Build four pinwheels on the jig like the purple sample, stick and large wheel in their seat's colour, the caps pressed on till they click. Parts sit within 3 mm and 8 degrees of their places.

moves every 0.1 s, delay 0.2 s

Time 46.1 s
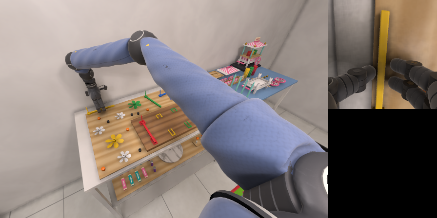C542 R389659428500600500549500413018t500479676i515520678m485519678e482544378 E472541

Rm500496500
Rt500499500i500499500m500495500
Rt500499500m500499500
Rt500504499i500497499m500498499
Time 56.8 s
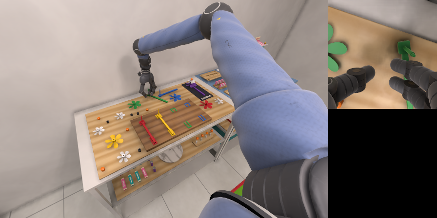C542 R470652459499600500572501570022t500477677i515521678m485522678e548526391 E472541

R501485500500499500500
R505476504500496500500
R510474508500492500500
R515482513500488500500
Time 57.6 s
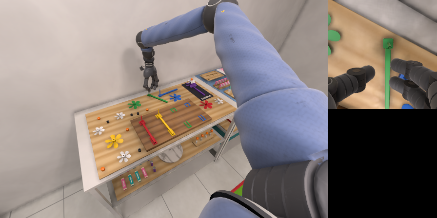C542 R476643465500600500558500581022t500477677i515521678m485522678e549520389 E472541

R502516500
R500506498
hold
hold
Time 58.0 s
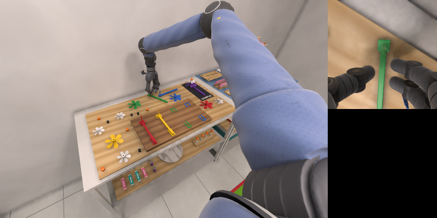C542 R478652467499600500555501584022t500477677i515521678m485522678e549525390 E472541

hold
R499509498
R499517498
R499520498
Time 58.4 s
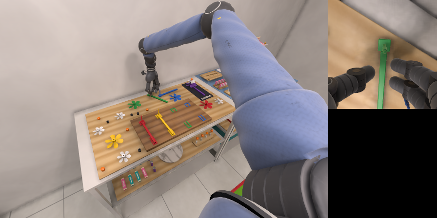C542 R478652467499600500555501584022t500477677i515521678m485522678e549525391 E472541

R499515499
R500508498
R500503498
hold
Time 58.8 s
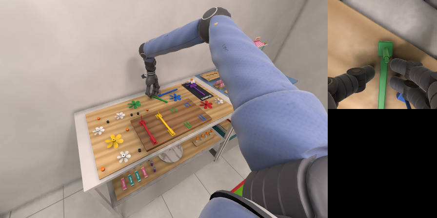C542 R478659466499600500555501584022t500477676i515521678m485522678e548529391 E472541

hold
R500501498
R500500498t500503500i500496500m500497500
Rt500504500m500496500
Rt500505500i500495500m500496500
Rt500505500i500495500m500496500
Rt500504500i500495500m500496500
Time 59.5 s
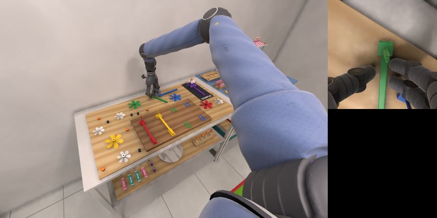C542 R478659466499600500555501584018t500479676i515520678m485520678e548529392 E472541

Rt500505500i500495500m500496500
Rt500505500i500494500m500495500
Rt500499500i500494499m500501500
Rt500502499i500497499m500498499
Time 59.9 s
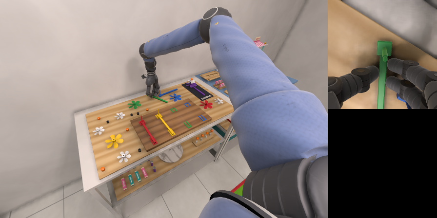C542 R478659466499600500555500584010t500484677i515517679m485516678e548529392 E472541

Rt500505497i500495497m500496498
Ri500496498
Rt500506498
hold
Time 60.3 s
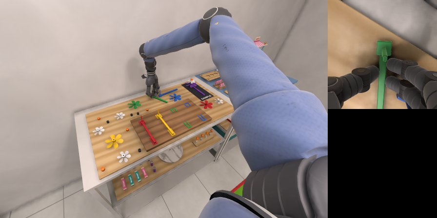C542 R478659466499600500555500584009t500484677i515515679m485516678e548529392 E472541

hold
R499491499
R500480498
R502464496
R507456491500502500500
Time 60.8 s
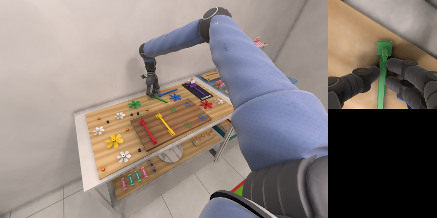C542 R478658466499600500555501584008t500485676i515516678m485515678e548529391 E472541

R517463478500505500500
R528479465500509499500
R537496455499512499500e553493492
R540507449499513500500e557499491
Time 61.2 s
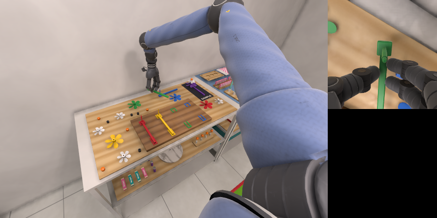C542 R481643462499600500557500582008t500485676i515516678m485515678e557519389 E472541

R543513447499513500500e559504489
R543513447499513500500
R543513446499513499500
R541513447499513499500
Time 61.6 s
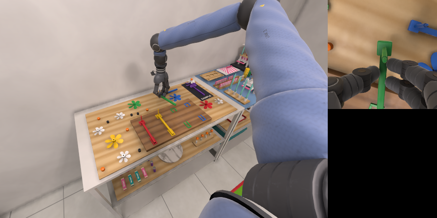C542 R497644442499600501571500570008t500485676i515516678m485515678e581517384 E472541

R537512452499512500500e553525485
R532511460499510500500e546526486
R522510473499507500500
R511507484499504499500
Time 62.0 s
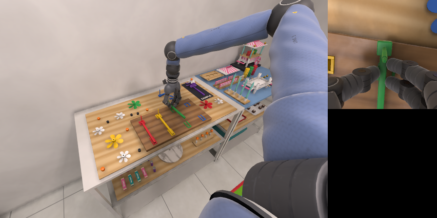C542 R514649421499600501583500556008t500485676i515516678m485515678e605523377 E472541

R504504492499502499500
hold
hold
hold
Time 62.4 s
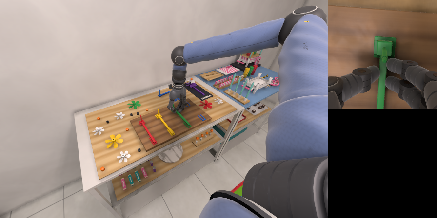C542 R520652413500600500587500550008t500485676i515516678m485515678e613528374 E472541

hold
R499501499500500501500
R499502498500500502500
R500503498
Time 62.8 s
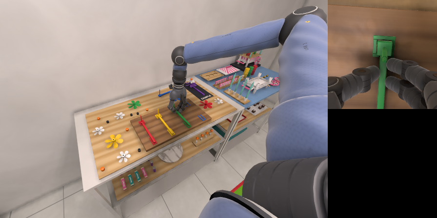C542 R520652413500600500587500550008t500485676i515516678m485515678e613528374 E472541

R500504498
R500505499
R500506499
hold
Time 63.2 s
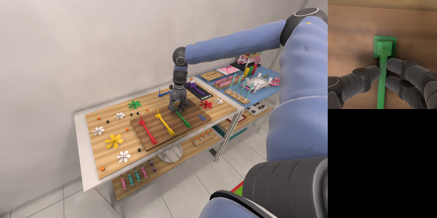C542 R520653413498600500587502550008t500485676i515516678m485515678e615529373 E472541

hold
R500502498
R500501498t500504498i500498500m500498499
Rt500501500i500499500m500499500
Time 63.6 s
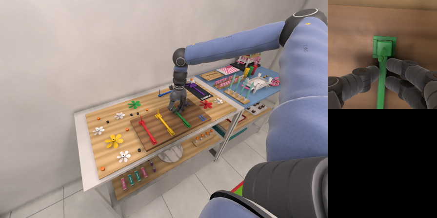C542 R520654413498600500587502550008t500485677i515515677m485515678e615529374 E472541

R500501499t500499500i500501500m500501500
Rt500498500i500502500m500502500
Rt500497500i500504500m500504500
Rt500497499i500505500m500504500
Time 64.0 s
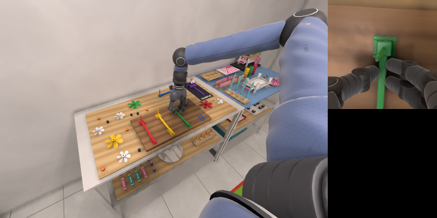C542 R520653413498600500587502550010t500483677i515515677m485516678e615529374 E472541

R500500498m500502500
Ri500505501
R500499499t500499500
R500494499i500503501
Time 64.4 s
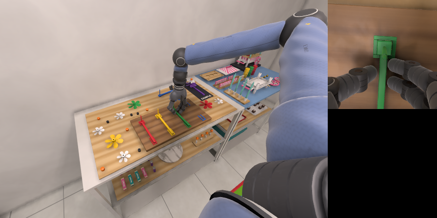C542 R520653413498600500587502550016t500480676i515518677m485519678e615529373 E472541

R499486500500501500500t500498500i500503500m500501500
R495474504500505500500i500500501m500502500
R491465509500509499500e493483500
R488465514500513499500i500499500e487481502
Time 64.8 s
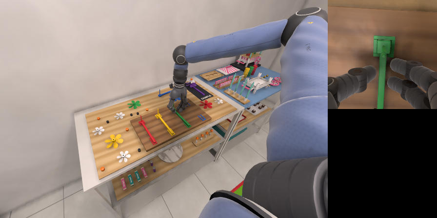C542 R520649413498600500587502548019t500479676i515522678m485519678e615528373 E472541

R487472517500516499500
R490482514500513499500
R493490509500508499500
R497496503500504499500
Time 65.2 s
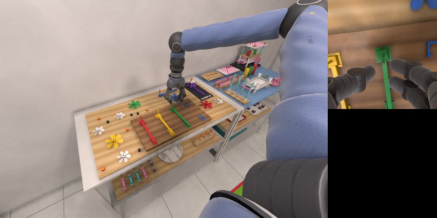C542 R516636420499600500595501530020t500478676i515521678m485521678e611522374 E472541

hold
hold
R499498501500502500500
R498497507500505500500t500499500i500501500
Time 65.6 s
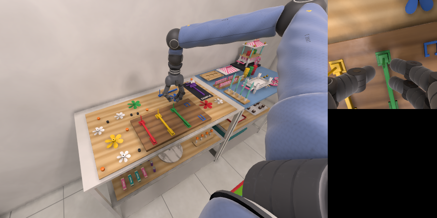C542 R515635421499600500597501525020t500478676i515521678m485521678e608520375 E472541

R497501521501513500500
R495508536501522500500
R494513550500530500500e472509515
R494517558500535499500e466511517
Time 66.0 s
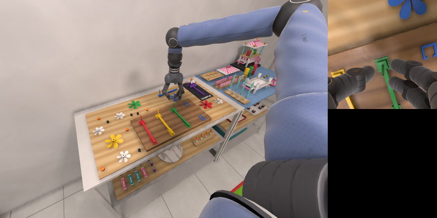C542 R514635428499600500599501512021t500477676i515521678m485521678e606521376 E472541

R493518561501537499500e462515518
R493518561502537499500e459518518
R493517561502537500500
R493517560502536500500
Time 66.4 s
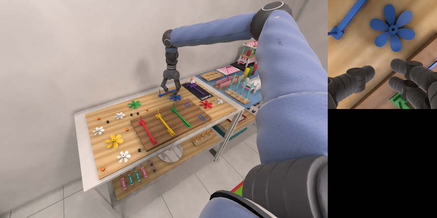C542 R512642452500600499593500462022t500477676i515521678m485521678e592525383 E472541

R494516551502531500500
R495514540503524499500
R497511525502515499500
R499508512502508500500
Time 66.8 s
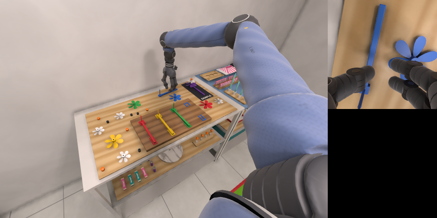C542 R510649476499600499565499424022t500477676i515521678m485521678e574534390 E472541

R500505504
hold
R499499499501500500500
hold
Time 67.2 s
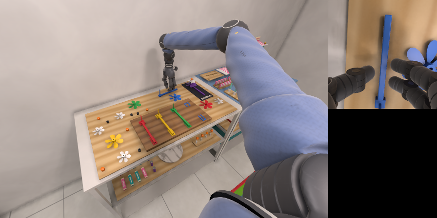C542 R509652481500600500556500417022t500477676i515521678m485521678e567539392 E472541

R500501498
R501508497500501500500
R502516497500502500500
R502518497
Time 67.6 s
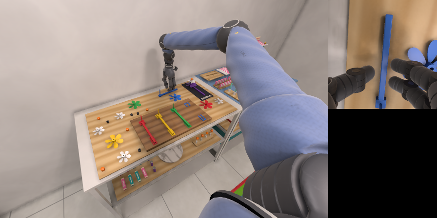C542 R509652481500600500556501417022t500477676i515521678m485521678e568539392 E472541

R501516498
R500509498
hold
hold
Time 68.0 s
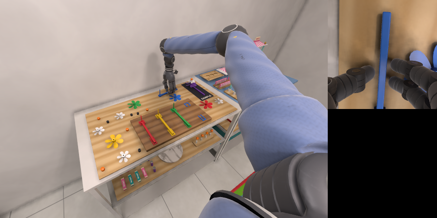C542 R510659481500600500554500416021t500477676i515522678m485521678e568543392 E472541

R500500499t500500501
Rt500503501i500497501m500497501
Rt500504500i500496500m500496500
R500500498t500505500i500495500m500495500
Rt500506500i500494500m500494500
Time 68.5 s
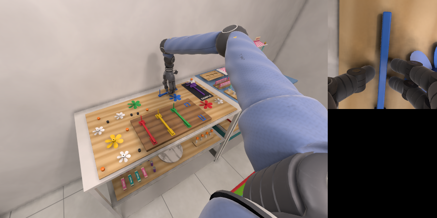C542 R510659481499600500554501416021t500478676i515521678m485521678e568543392 E472541

R500500498i500495500m500495500
Rt500506500i500495500m500495500
Rt500503500i500495500m500494500
Rt500503498i500499499m500499499
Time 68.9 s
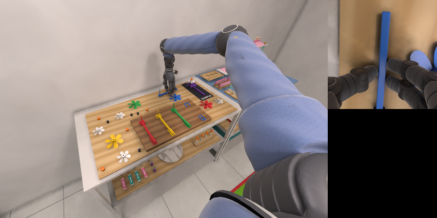C542 R510659481499600501554501416011t500482677i515515678m485515678e568543392 E472541

Rt500506497i500497498m500497498
Rt500507497i500497498m500497498
hold
hold
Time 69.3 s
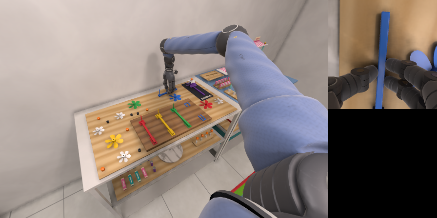C542 R510659481499600501554501416009t500482677i515514678m485513678e568543392 E472541

R501493496500502499500
R504487492500505499500
R512482480500514500500
R522484466500524500500e545493490
R531488455500532500500e557497486
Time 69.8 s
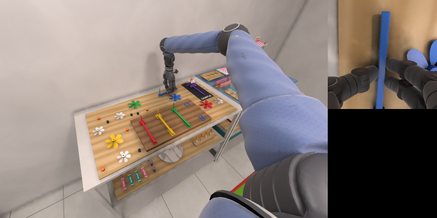C542 R511656480500600501552500414008t500483677i515514678m485514678e570541391 E472541

R534492448500536500500e562502482
R535495446500539500500e561503479
R535495446499539500500e555497477
R535495446499539500500e550496476
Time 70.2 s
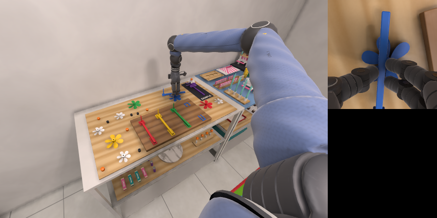C542 R522651463500600502511501401008t500483677i515514678m485514678e594539385 E472541

R535496446499539500500e550503474
R535497445499539500500e550509472
R534497447499538500500e547510471
R530500453499534500500e539503473
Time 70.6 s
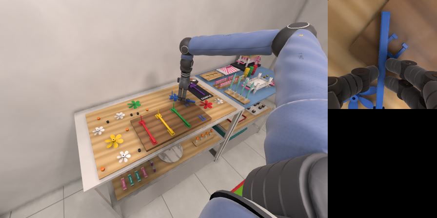C542 R536649441500600502456502410008t500483677i515514678m485514678e618539374 E472541

R524503462499528500500e529501478
R515507475498518500500e518501486
R508509486498509500500e508505494
R503506494499504500500e503505498
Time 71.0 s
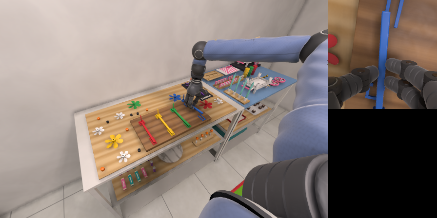C542 R548649421500600502419501442008t500483677i515514678m485514678e635541362 E472541

Re501500499
hold
hold
R500501499499500500500
